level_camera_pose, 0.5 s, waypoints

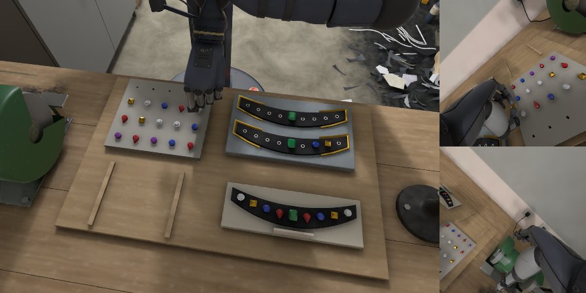R -327 243 411, 0 100 0, 0 0 -100, 96, tips 15 -12 123, 21 106 124, 4 106 125, -13 107 122, -28 104 102. L -48 522 405, -1 100 -3, 16 4 99, 1, tips 18 -35 106, 19 -57 108, 6 -44 63, -10 -41 56, -22 -42 51. Camera 585, 0 87 50, 100 0 0
R418561353500600500500500400096t500500500i500500500m500500500r500500500l500500500 L488630351499600497516504599001t500500500i500500500m500500500r500500500l500500500

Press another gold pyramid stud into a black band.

R419561353500600500500500400096 L513631339499600497514504599000t501494497i501505497r500499499
